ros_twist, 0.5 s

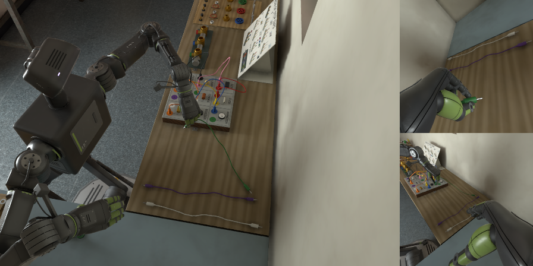R 323 -279 378, -31 38 -87, 77 64 1, 96, tips 15 -12 123, 21 106 124, 4 106 125, -13 107 122, -28 104 102. L 400 239 171, 6 3 -100, -61 79 -2, 2, tips 16 -34 124, 16 -57 126, 7 -45 63, -10 -43 56, -22 -42 51. Base. Camera 698 -531 1247, -18 56 -81, 94 33 2

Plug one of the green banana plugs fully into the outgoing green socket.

right_twist: {linear: {x: 0.000, y: 0.001, z: 0.000}, angular: {x: 0.00, y: 0.00, z: 0.00}}
right_gripper: {position: 0.096}
right_thumb: {thumb_x: 0.000, thumb_y: 0.000, thumb_z: 0.000}
right_index: {index_x: 0.000, index_y: 0.000, index_z: 0.000}
right_middle: {middle_x: 0.000, middle_y: 0.000, middle_z: 0.000}
right_ring: {ring_x: 0.000, ring_y: 0.000, ring_z: 0.000}
right_little: {little_x: 0.000, little_y: 0.000, little_z: 0.000}
left_twist: {linear: {x: 0.069, y: 0.164, z: 0.013}, angular: {x: 0.41, y: -0.46, z: 0.35}}
left_gripper: {position: 0.000}
left_thumb: {thumb_x: -0.001, thumb_y: 0.015, thumb_z: 0.006}
left_index: {index_x: -0.003, index_y: -0.014, index_z: 0.006}
left_middle: {middle_x: 0.000, middle_y: 0.000, middle_z: 0.000}
left_ring: {ring_x: 0.000, ring_y: 0.000, ring_z: 0.000}
left_little: {little_x: 0.000, little_y: 0.000, little_z: 0.000}
cmd_vel: {linear: {x: 0.000, y: 0.000}, angular: {z: 0.000}}
